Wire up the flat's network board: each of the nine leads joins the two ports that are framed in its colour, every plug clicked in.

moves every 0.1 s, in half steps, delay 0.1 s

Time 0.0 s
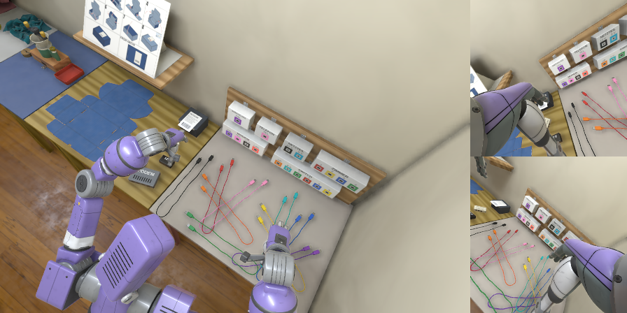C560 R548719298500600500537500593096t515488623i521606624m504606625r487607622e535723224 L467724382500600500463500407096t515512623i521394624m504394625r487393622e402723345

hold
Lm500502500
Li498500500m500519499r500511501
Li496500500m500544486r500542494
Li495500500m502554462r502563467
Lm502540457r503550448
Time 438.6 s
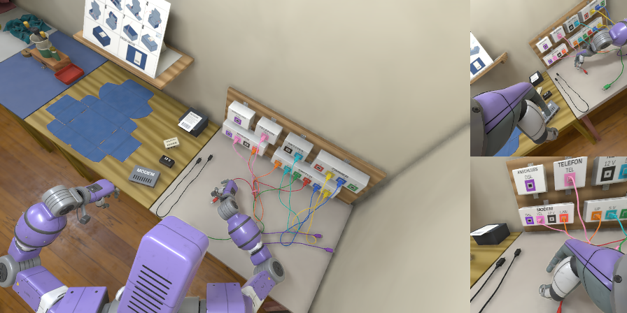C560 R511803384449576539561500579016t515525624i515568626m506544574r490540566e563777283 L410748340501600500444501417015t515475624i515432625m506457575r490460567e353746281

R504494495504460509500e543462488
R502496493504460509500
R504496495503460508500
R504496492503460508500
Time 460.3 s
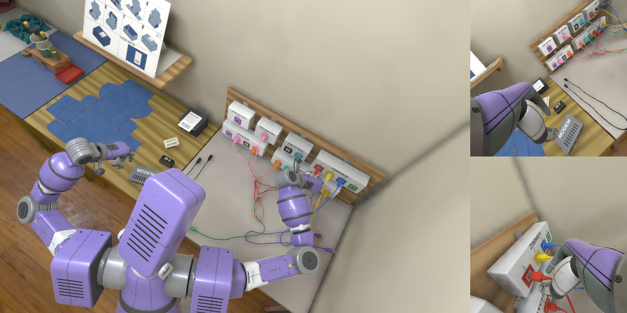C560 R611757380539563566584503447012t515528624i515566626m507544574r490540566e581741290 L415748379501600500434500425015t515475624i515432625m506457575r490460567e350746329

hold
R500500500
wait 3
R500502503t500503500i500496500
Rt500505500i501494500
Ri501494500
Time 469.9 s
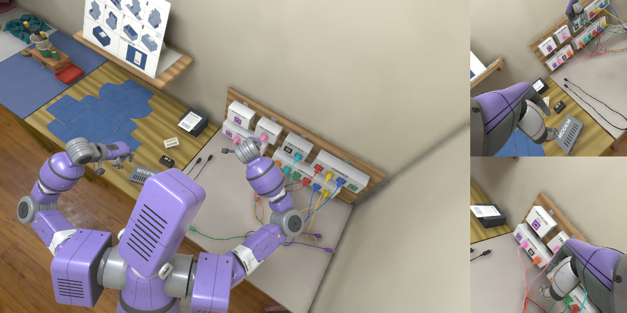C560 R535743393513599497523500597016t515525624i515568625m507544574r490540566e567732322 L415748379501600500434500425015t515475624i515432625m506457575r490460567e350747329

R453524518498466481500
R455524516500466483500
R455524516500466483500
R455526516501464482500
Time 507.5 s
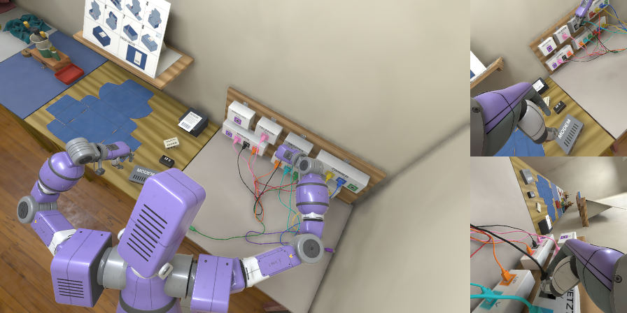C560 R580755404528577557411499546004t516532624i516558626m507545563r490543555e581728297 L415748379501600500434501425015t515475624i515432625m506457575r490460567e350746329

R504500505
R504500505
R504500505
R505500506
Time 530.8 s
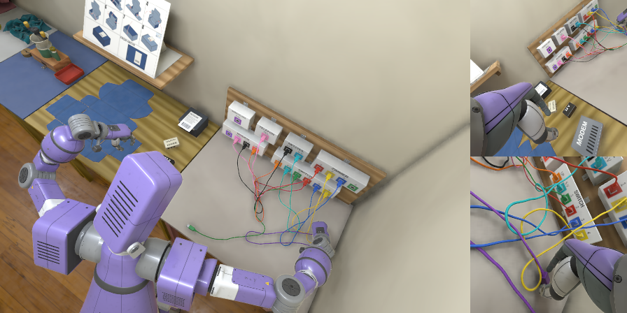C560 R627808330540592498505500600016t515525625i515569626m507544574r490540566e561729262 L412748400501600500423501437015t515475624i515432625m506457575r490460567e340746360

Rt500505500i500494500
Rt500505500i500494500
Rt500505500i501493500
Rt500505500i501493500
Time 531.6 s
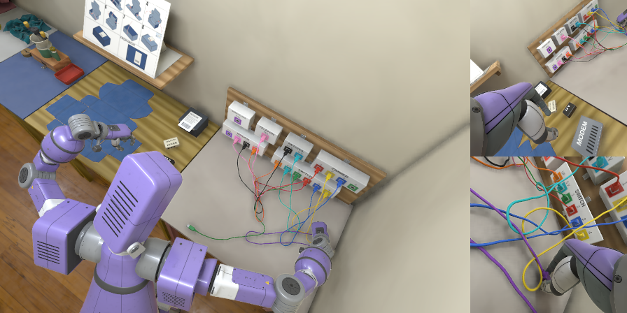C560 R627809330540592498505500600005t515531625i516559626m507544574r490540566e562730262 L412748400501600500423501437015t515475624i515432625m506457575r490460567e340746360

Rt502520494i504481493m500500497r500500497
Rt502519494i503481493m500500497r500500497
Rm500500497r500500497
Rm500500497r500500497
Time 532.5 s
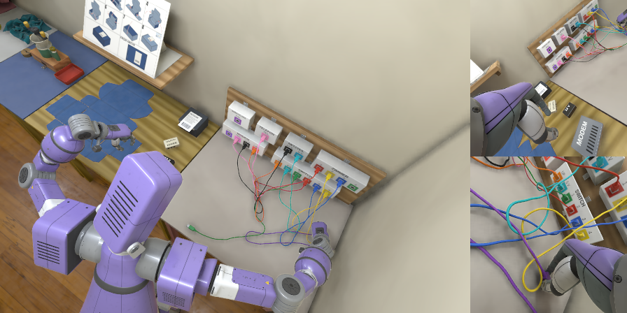C560 R627809330540592498505500600003t514533625i516558626m507544566r490541558e562730262 L412748400501600500423501437015t515475624i515432625m506457575r490460567e340746360

R500486500
R500474500
R500462500m500501498r500501499
R500454500
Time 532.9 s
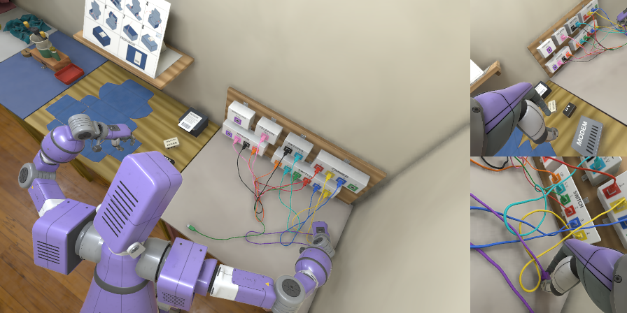C560 R627806330540592498504500600003t514533625i516558626m507544564r490542556e561729260 L412748400501600500423500437015t515475624i515432625m506457575r490460567e340746360

R500454500
R500470500
hold
hold
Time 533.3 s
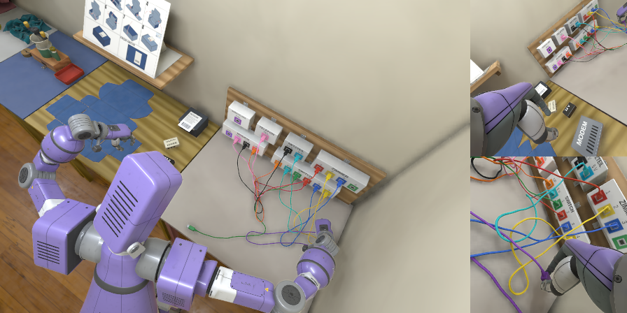C560 R627798330540592498505500600004t514533625i516558626m507545562r490543555e560727258 L412748400501600500423501437015t515475624i515432625m506457575r490460567e340746360

hold
R488486491t503526490i505475488m500500501r500500501
R473472480t504529488i506472486e488494457
R452456473i506471486
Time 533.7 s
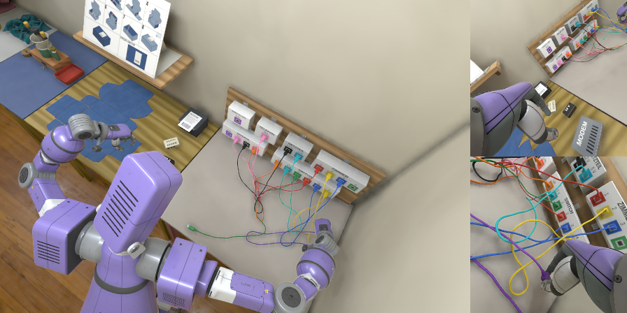C560 R624795328540592498505500600003t514533625i516557626m507545563r490543556e559726254 L412748400501600500423500437015t515475624i515432625m506457575r490460567e340746360

R435448476500498500500t504529488
R421444484500494500500m500500499r500500499
R413448498500490497500
R408456511500486497500
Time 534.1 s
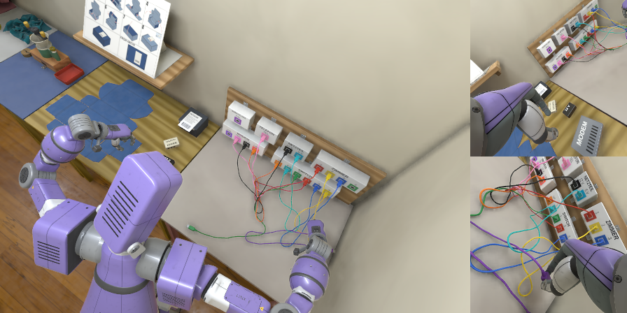C560 R611786325541591500502500600003t514533625i516557626m507545563r490543556e555723243 L412748400501600500423501437015t515475624i515432625m506457575r490460567e340746360

R410464520500482497500e481490472
R409470528500480497500e485496476
R411474532502482496500e490498487
R412478536502482496500e496498495
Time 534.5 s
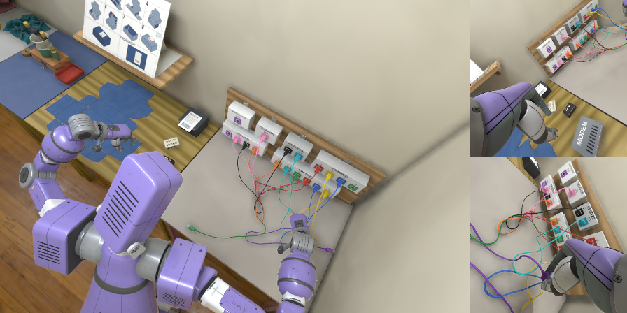C560 R591778330544590506488499599003t514533625i516557626m507545562r490543555e550720236 L412748400501600500423500437015t515475624i515432625m506457575r490460567e340747360

R411480542502482496500e502500503
R415482546502482496500e510504513
R413484548502482496500
R416486551502482496500
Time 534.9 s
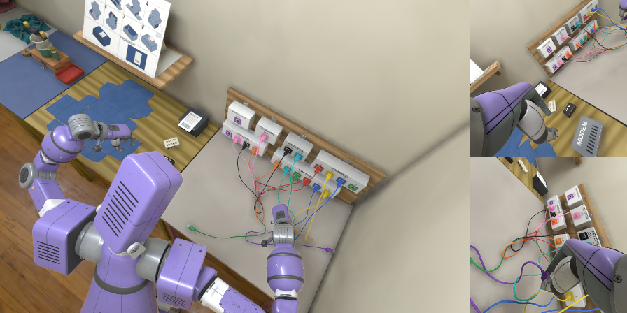C560 R575774338546588512477498597003t514533625i516557626m507545562r490543555e550720236 L412748400501600500423500437015t515475624i515432625m506457575r490460567e340746360

R416490551502484496500
R416490555502484496500
R419492556502482496500
R420494557503482498500
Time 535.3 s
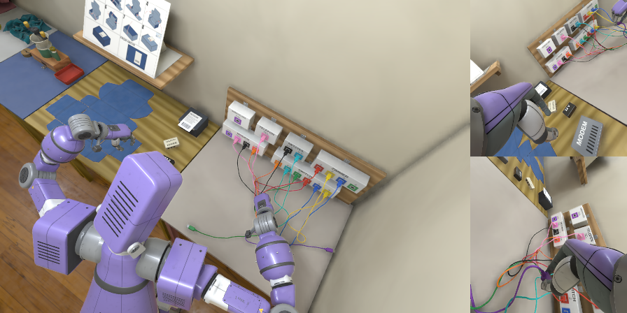C560 R555771351547586520464498593003t514533625i516557626m507545562r490543555e556722247 L412748400501600500423500437015t515475624i515432625m506457575r490460567e340746360

R420496557503482498500
R420496560502482496500
R421498562504482495500
R425500564505482496500t507529488
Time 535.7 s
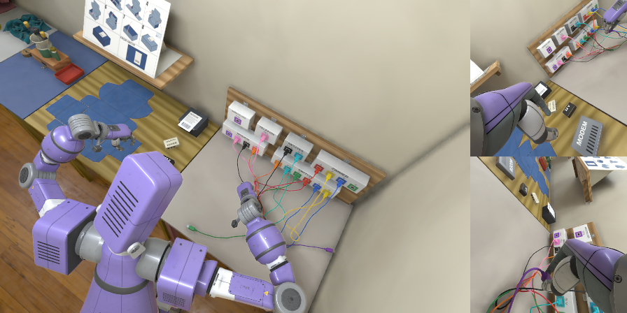C560 R541771362546585526454498589003t513533625i516557626m507545562r490543555e561725259 L412748400501600500423500437015t515475624i515432625m506457575r490460567e340746360

R425502566505482496500
R426504568505482496500e507520600
R429506568504480495500
R432506569504478495500
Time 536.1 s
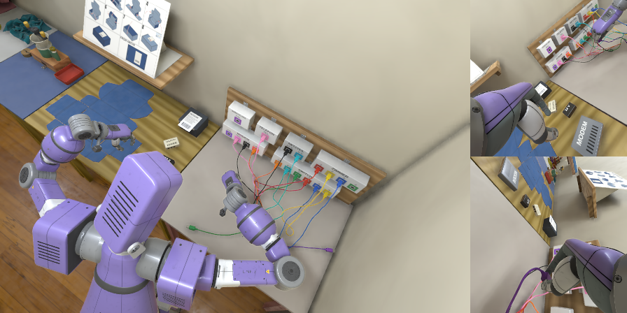C560 R524771378545582536441497581003t513533625i516557626m507545562r490543555e563731283 L412748400501600500423500437015t515475624i515432625m506457575r490460567e340746360

R433510570505478496500
R437512572508478497500
R441512572506478495500
R465508544503486498500
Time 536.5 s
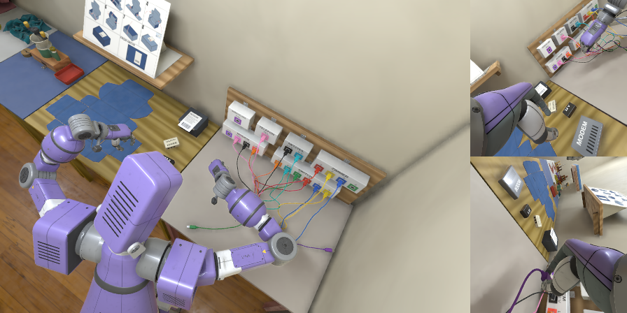C560 R510773393541579545429496570003t513533625i516557626m507545562r490543555e560735301 L412748400501600500423500437015t515475624i515432625m506457575r490460567e340746360

R486504518
hold
hold
hold
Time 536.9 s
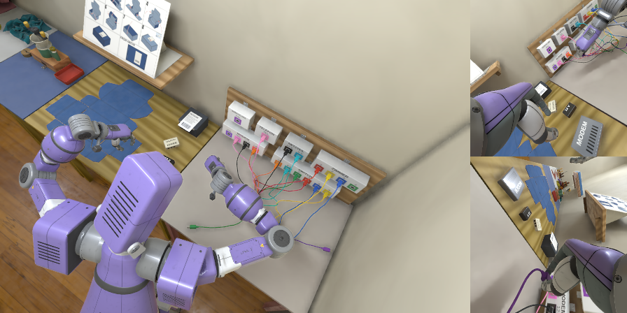C560 R508774395540579547427496568003t513533625i516557626m507545562r490543555e559736303 L412748399501600500423501437015t515475624i515432625m506457575r490460567e340746360

R480508533503490498500
R462516566505480496500e479506556
R459526586505478496500
R469528588506484498500t508530488i506472487
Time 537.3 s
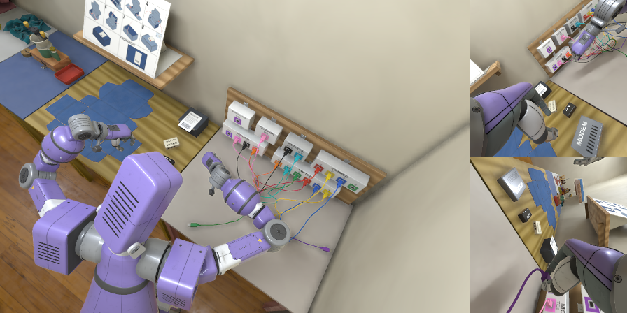C560 R503777406536577553420496560003t513533625i516557626m507545562r490543555e555737313 L412748400501600500423500437015t515475624i515432625m506457575r490460567e340746360

R483534590504490499500
R500536590
R519540588
R533538580500500500500
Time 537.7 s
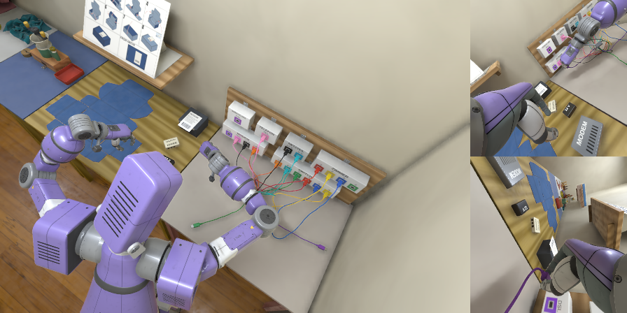C560 R502784425534576555418496557003t515533625i516557626m507545562r490543555e548741325 L412748400501600500423500437015t515475624i515432625m506457575r490460567e340746360

R541532572
R540520560e476492531
R536516551
R534510545
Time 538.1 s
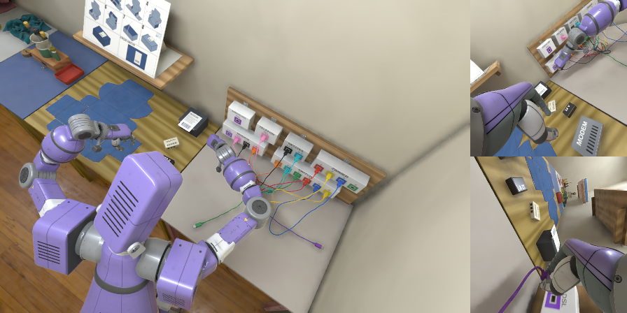C560 R510789438534576555418496557004t516533625i516557626m507545562r490543555e542740332 L412748400501600500423501437015t515475624i515432625m506457575r490460567e340746360

R526508535
R519504528t504530488
R509502516
hold
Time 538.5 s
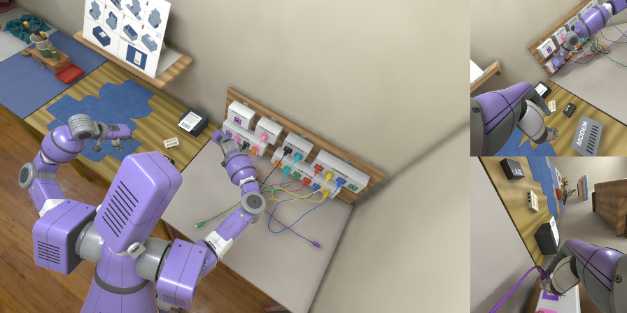C560 R514791444534576555418496556003t516533625i516557626m507545562r490543555e538740336 L412748400501600500423500437015t515475624i515432625m506457575r490460567e340746360

hold
hold
hold
R505500506502496499500
R510498510502492499500
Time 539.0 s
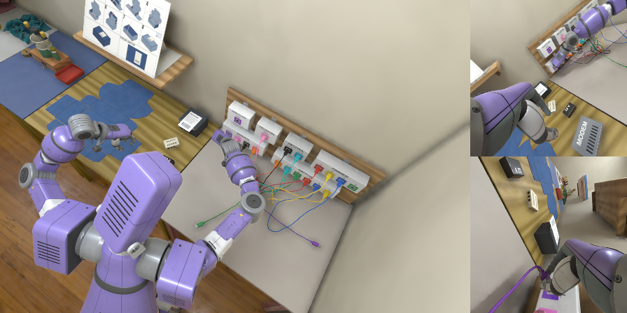C560 R514791444534576555418496557003t515533625i516557626m507545562r490543555e538740335 L412748400501600500423501437015t515475624i515432625m506457575r490460567e340746360

R508498511
R506500508
R503500508
R505500506
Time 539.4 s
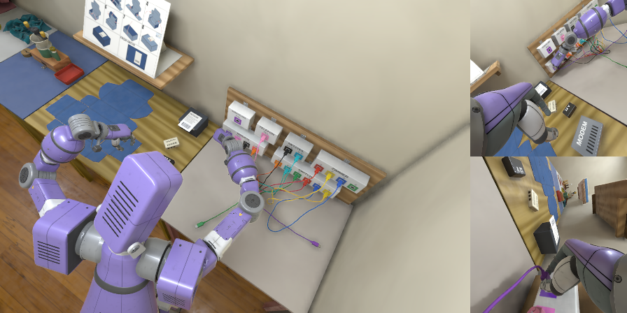C560 R515791446532576557416496554003t515533625i516557626m507545562r490543555e537741337 L412748400501600500423500437015t515475624i515432625m506457575r490460567e340746360

R503500508
R505500506
hold
hold
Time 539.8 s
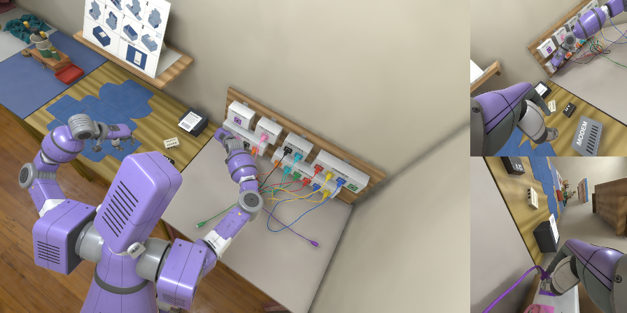C560 R516791447532576557416496554003t516533625i516557626m507545562r490543555e536742337 L412748400501600500423501437015t515475624i515432625m506457575r490460567e340746360

R501500502
hold
Rt503530488
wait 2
R505500504t504534484i507468483
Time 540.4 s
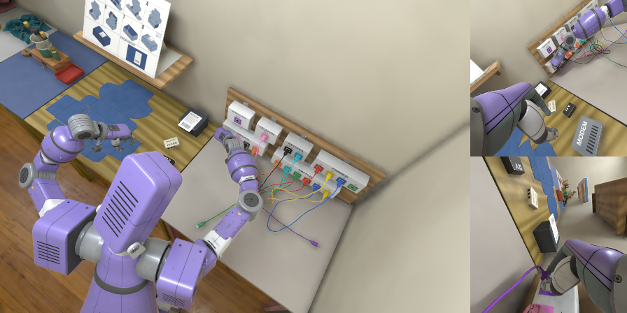C560 R516790447532576557416496554003t515533625i516557626m507545562r490543555e536742337 L412748399501600500423501437015t515475624i515432625m506457575r490460567e340746360

R509500506t504535483i507467482
R512500509i507466482
R513498510
R513500510
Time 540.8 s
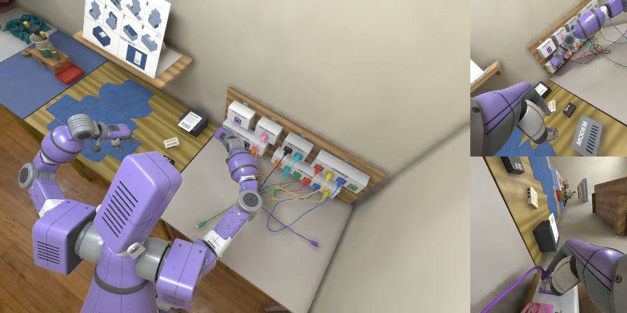C560 R517790448532576557415496553003t515533625i516557626m507545562r490543555e535742338 L412748399501600500423501437015t515475624i515432625m506457575r490460567e340746360

R513500510502500499500
R513500510
hold
hold
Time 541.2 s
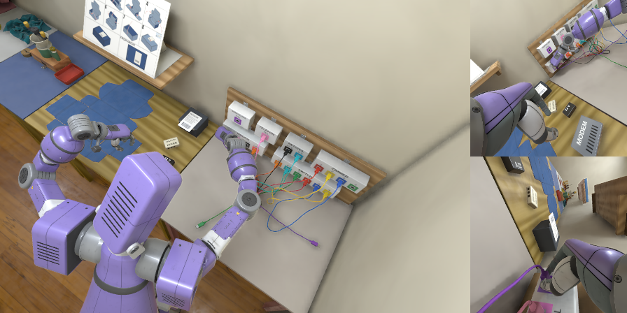C560 R517790449532576557415496553003t516534624i516558626m507545562r490543555e534743339 L411748399501600500423501437015t515475624i515432625m506457575r490460567e340746360

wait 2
R513498508
R516498511
R517498512
R517498512
